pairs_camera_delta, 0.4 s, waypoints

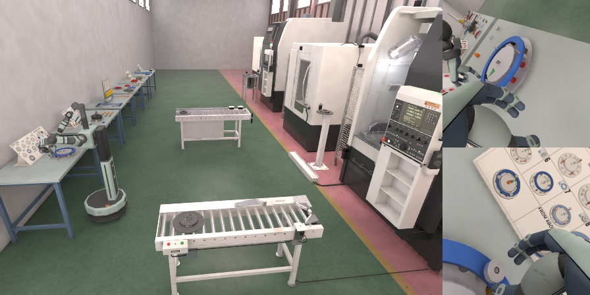R -2133 25 3232, -1 91 41, -94 13 -31, 37, tips 13 14 104, 20 64 105, 5 63 104, -8 35 50. L -1969 113 2954, -1 91 41, 13 41 -90, 35, tips 12 -16 104, 20 -63 105, 5 -63 105, -8 -34 55. Base. Camera 2307, 1 -91 -41

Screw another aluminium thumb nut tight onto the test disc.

R: position x=+28 y=-81 z=+130 rotation rx=-0.1 ry=-8.7 rz=-3.8 grip=-2 thumb thumb_x=-1 thumb_y=+2 thumb_z=+1 index index_x=+0 index_y=-1 index_z=+0 middle middle_x=+0 middle_y=+0 middle_z=+1 ring ring_x=+0 ring_y=-1 ring_z=+6 | L: position x=+0 y=-1 z=+1 thumb thumb_x=+0 thumb_y=+1 thumb_z=+0 index index_x=+0 index_y=+0 index_z=-1 middle middle_x=+0 middle_y=+0 middle_z=-1 ring ring_x=+0 ring_y=+0 ring_z=+0 | base forward=+0 left=+0 turn_left=+0.0
